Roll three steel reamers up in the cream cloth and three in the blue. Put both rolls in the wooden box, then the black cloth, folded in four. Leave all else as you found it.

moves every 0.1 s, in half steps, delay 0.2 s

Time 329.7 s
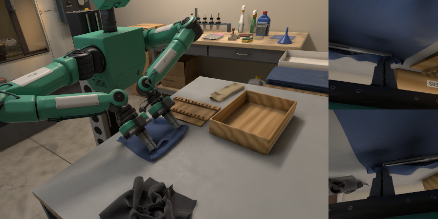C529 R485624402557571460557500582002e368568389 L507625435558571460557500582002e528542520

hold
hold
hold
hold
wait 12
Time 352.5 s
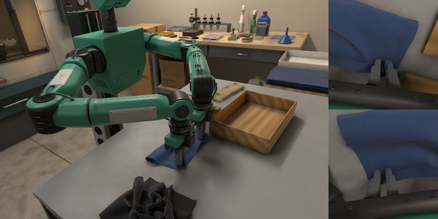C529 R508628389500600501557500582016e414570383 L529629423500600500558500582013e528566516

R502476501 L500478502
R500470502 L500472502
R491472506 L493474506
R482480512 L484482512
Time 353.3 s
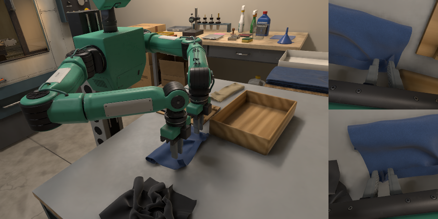C529 R502621393500600501557500582019e410567383 L524623426501600500558500582019e531562519

R492498508 L489500507e498500500
Le496504499
Re506500501
Le497508497
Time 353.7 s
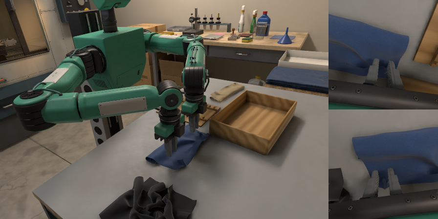C529 R501621394500600501557499582019e408568382 L522623427500600500557500582019e532561520

Re502494500
Le498506499
hold
hold
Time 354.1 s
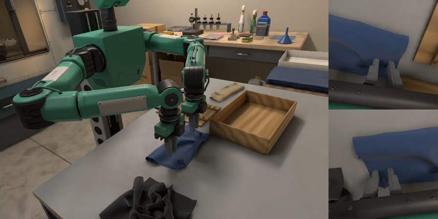C529 R501622394500600501557500582019e407567382 L522623427500600500558500582019e532563520

hold
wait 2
R499498504
R499498504
hold
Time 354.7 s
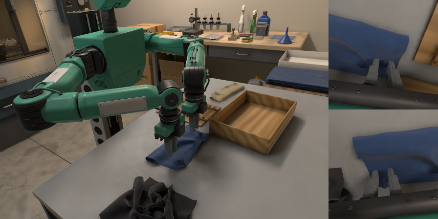C529 R501621394500600501557500582019e408567382 L522623427500600500558500582019e532562520

hold
R500504502 L500504502
R500510500 L500510502
R501520498 L502520500
R503526497 L503526497
R505526497 L507526494e489510490
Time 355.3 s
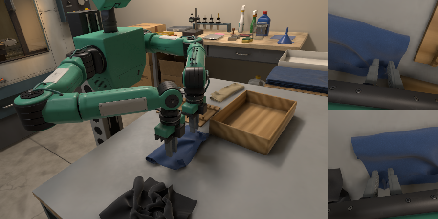C529 R501623394500600501557500582019e408568382 L522625427500600500558500582019e532564520

R509520494 L511520493e485512489
R518510488498500499500 L516510490498500499500e487508487
R523502484 L522504487e482508486
R528496481497500497500 L527496483497500497500
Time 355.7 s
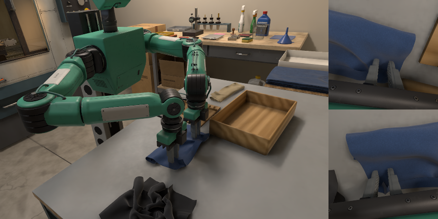C529 R503629392500600501557500582019e410570383 L524630425500600500557500582019e530566518

R530496480497500495500 L529498483497500495500
R530498480497500495500 L529498483497500495500
R530498480495500495500 L531498482497500495500
R530496480494500493500 L529494483494500493500
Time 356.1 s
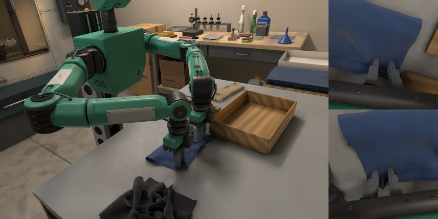C529 R510629387503600499557500582019e415570383 L531630420503600498558500582019e526567515

R526490481494500493503 L525492484494500493504
R518484488497500495500 L518484490
R507476496497500497506 L507476496497500497505
R491468504500500500500 L494466508500500498500
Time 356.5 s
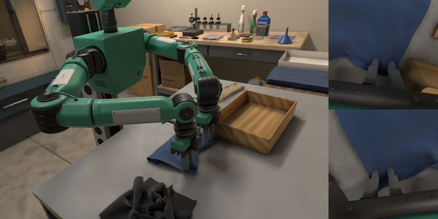C529 R515628383506600496557500582022e418570384 L537629416507600495557500582023e523567512

R475462516503500503504 L481464517500500502505
R461470528 L467470524503500505500
R453478534503500503503 L456478533503500505503e523484519
R443486538503500505500 L448486539503500505500e528488524
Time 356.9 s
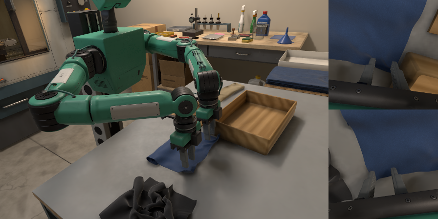C529 R512622385506600496557500582032e414568383 L534623418506600496558500582033e526563514

R440490543503500505503 L446492542503500505503e526494523
R437494546504500507500 L444494542503500505500e521494518
R442494541 L448494539503500505500
R454494533503500503500 L458494531
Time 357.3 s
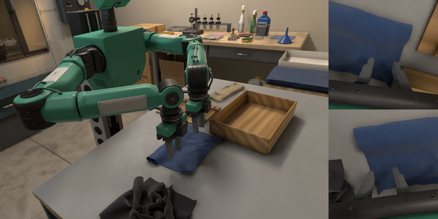C529 R500620393503600498557500582038e404567382 L523621426503600498558500582039e532560520

R471496523503500503500 L472496521503500503500
R486498511 L488498511
hold
hold
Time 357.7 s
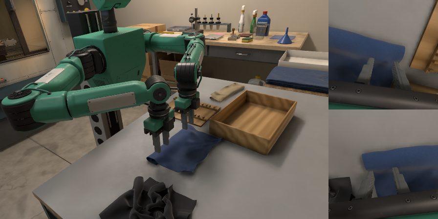C529 R492619398500600500557500582038e399567382 L516620431501600500558500582039e535560523

hold
R497502505 L497504505
R495510505 L495510505
R495518505 L495518505
